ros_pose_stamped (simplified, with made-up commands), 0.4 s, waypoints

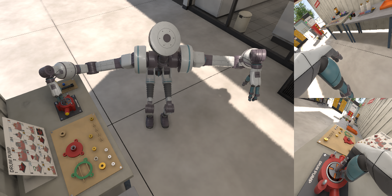R 414 -813 86, 7 7 -100, 92 38 9, 0, tips 21 44 153, 25 69 156, 8 56 79. L 508 568 259, 0 0 -100, -100 0 0, 119, tips 21 14 152, 30 -130 154, 6 -130 154. Base. Camera 1401 -158 1230, -66 1 -75, 2 100 0
right_pose: {position: {x: 0.4142, y: -0.8133, z: 0.0860}, orientation: {x: 0.553, y: 0.832, z: 0.048, w: 0.007}}
right_gripper: {position: 0.0000}
right_thumb: {thumb_x: 0.0206, thumb_y: 0.0443, thumb_z: 0.1529}
right_index: {index_x: 0.0245, index_y: 0.0688, index_z: 0.1556}
right_middle: {middle_x: 0.0084, middle_y: 0.0559, middle_z: 0.0788}
left_pose: {position: {x: 0.5078, y: 0.5685, z: 0.2589}, orientation: {x: -0.707, y: 0.707, z: 0.000, w: 0.000}}
left_gripper: {position: 0.1190}
left_thumb: {thumb_x: 0.0214, thumb_y: 0.0135, thumb_z: 0.1519}
left_index: {index_x: 0.0299, index_y: -0.1296, index_z: 0.1536}
left_middle: {middle_x: 0.0058, middle_y: -0.1301, middle_z: 0.1545}
base: {forward: 0.0000, left: 0.0000, turn_left: 0.000}

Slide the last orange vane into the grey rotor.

right_pose: {position: {x: 0.4142, y: -0.8135, z: 0.1172}, orientation: {x: 0.557, y: 0.829, z: 0.048, w: 0.008}}
right_gripper: {position: 0.0079}
right_thumb: {thumb_x: 0.0219, thumb_y: 0.0378, thumb_z: 0.1530}
right_index: {index_x: 0.0235, index_y: 0.0772, index_z: 0.1547}
right_middle: {middle_x: 0.0084, middle_y: 0.0549, middle_z: 0.0869}
base: {forward: -0.0002, left: -0.0002, turn_left: 0.001}
